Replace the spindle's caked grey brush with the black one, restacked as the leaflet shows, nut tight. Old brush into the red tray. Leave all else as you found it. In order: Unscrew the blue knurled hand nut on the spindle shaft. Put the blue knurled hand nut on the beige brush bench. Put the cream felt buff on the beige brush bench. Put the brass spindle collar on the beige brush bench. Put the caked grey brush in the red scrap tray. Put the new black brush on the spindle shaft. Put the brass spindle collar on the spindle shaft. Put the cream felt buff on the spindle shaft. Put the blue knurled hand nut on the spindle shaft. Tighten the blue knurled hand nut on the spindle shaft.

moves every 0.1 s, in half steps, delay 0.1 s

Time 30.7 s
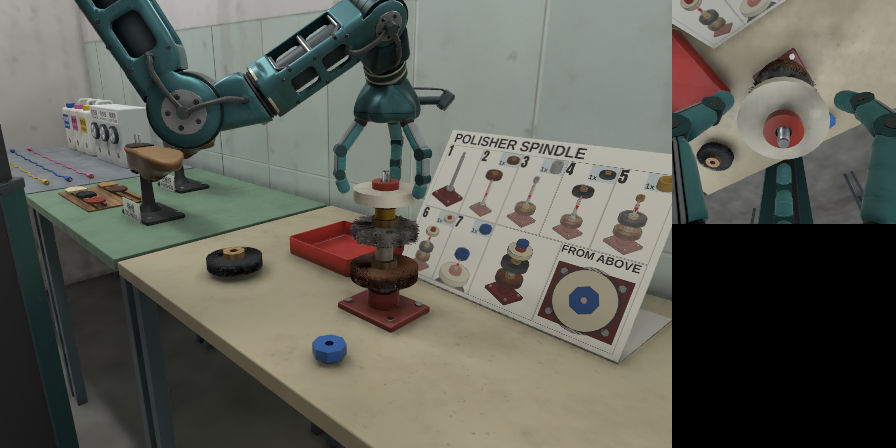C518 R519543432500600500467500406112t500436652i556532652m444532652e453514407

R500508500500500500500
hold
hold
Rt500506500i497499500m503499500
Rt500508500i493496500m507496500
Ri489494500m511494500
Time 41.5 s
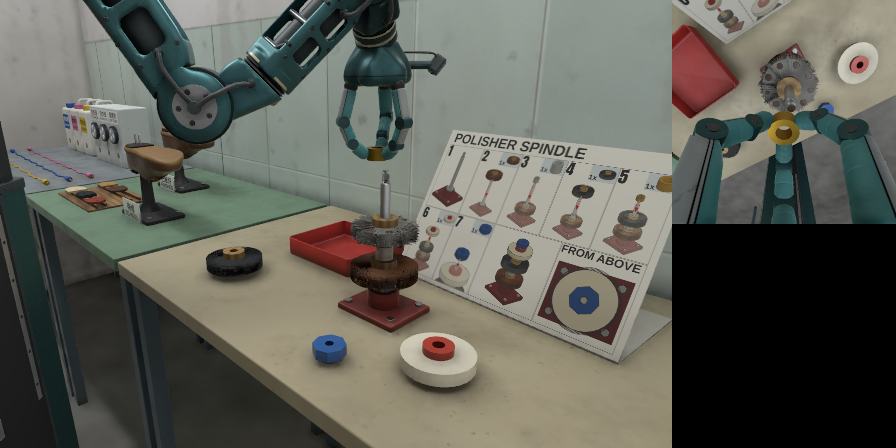C518 R515531433501600500467500406025t500479652i518511651m482511652e456512408

R415550539
R422568537
R432580532500498503500
R441588526
R449596523
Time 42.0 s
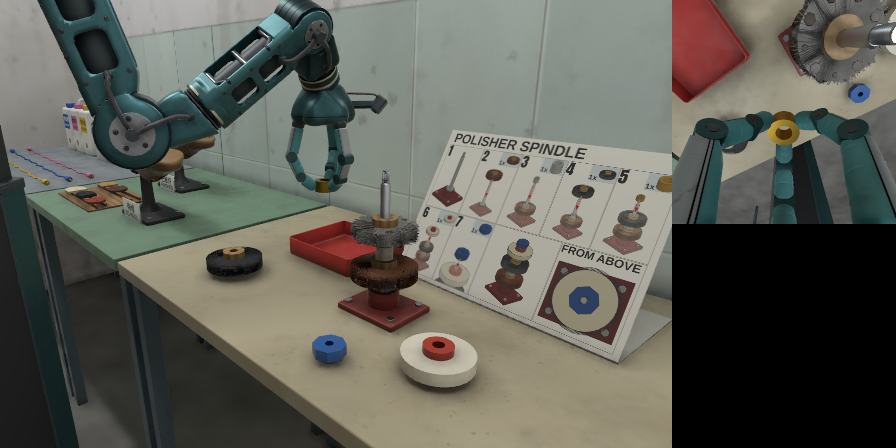C518 R495545443500600500467500406025t500479652i518511651m482511652e435520408

R456600521
R463604516501498498500
R473606511
R482608509
R489600507
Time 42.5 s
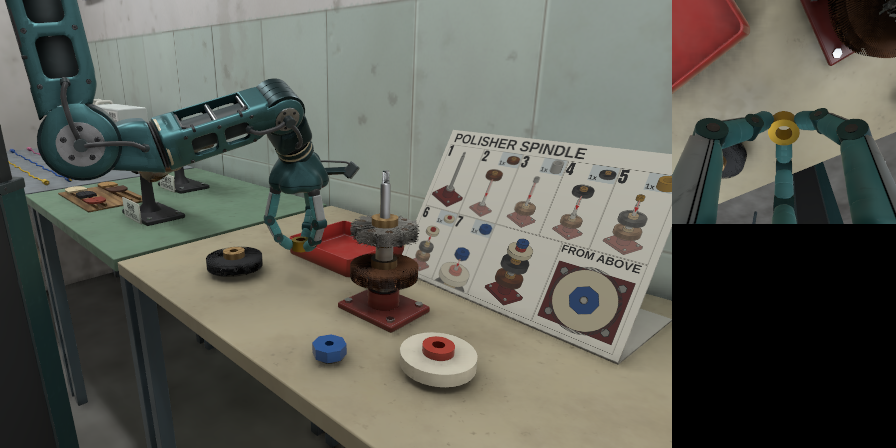C518 R483576448500600500468499405025t500479652i518511651m482511652e420522403

R495584503
R499562502
R500540500
R500522500
hold
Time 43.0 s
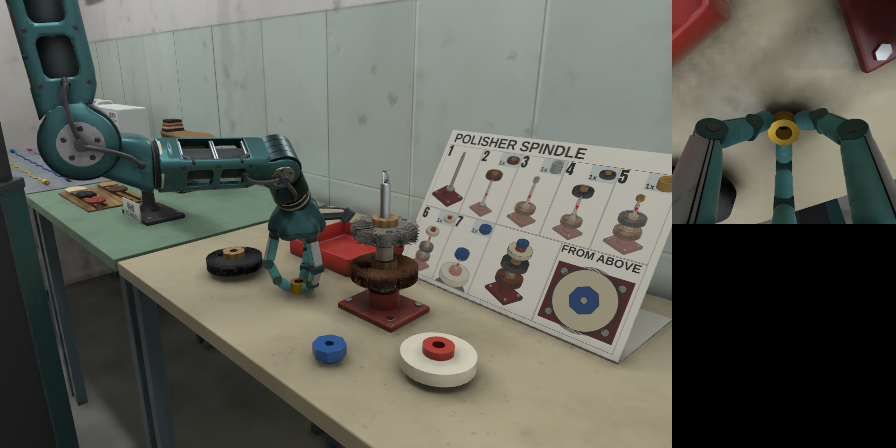C518 R482594449500600500468500405025t500479652i518511651m482511652e419522403

hold
hold
R500500500t500511495i486492493m514491493
R500500500500504500500t500504499i495497498m505497498
R500500500500506500500t500499500i501500500m499500500
R500498500500504500500t500499500
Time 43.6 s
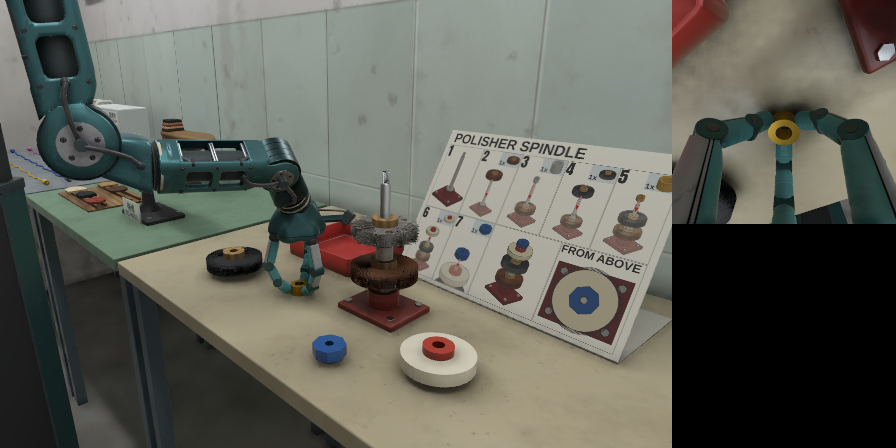C518 R482594449500600500467500406027t500478652i519511652m481511652e419522403

R500498500500504500500t500498500i501501500m499501500
R500496500500504500500t500498500i502501500m498501500
R500482500t500494500i505503500m495503500
R498468499t500489500i510506500m490506500
R497462500503500497500t500484500i514508500m486508500
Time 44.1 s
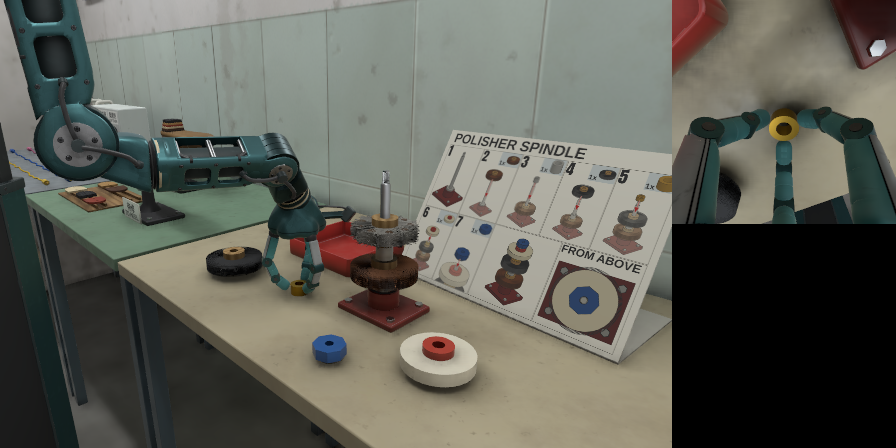C518 R482592449500600500464500407033t500475652i521512652m478513652e418522402

R497460500505500491500t500482500i517510500m483510500
R496450499511500483500t500481500i517510500m483510500
R494440500518500476500t500481500i517510500m483510500
R496428499522500471500t500481500i517510500m483510500
R498418496523498470500t500483500i516509500m484509500
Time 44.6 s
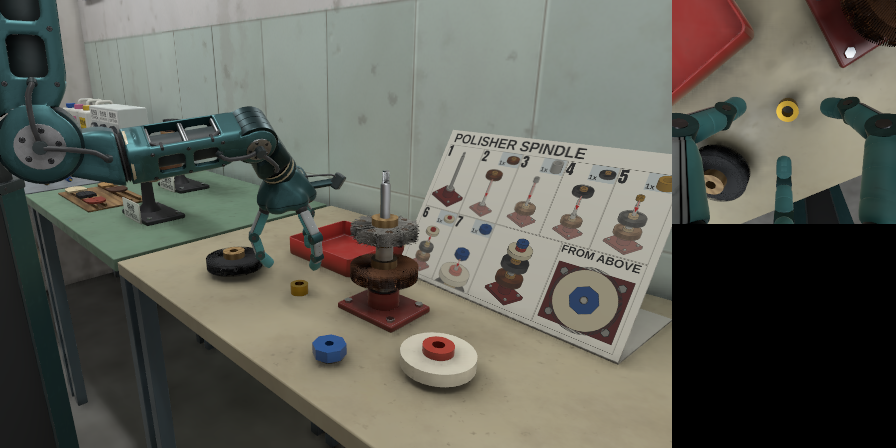C518 R482578450515598510465515407090t500446652i546526652m454527653e410522398

R509408492520498470500
R520400488517500473500t500494500
R534400484511500478500
R545402480502500486500
R559410476493500496500
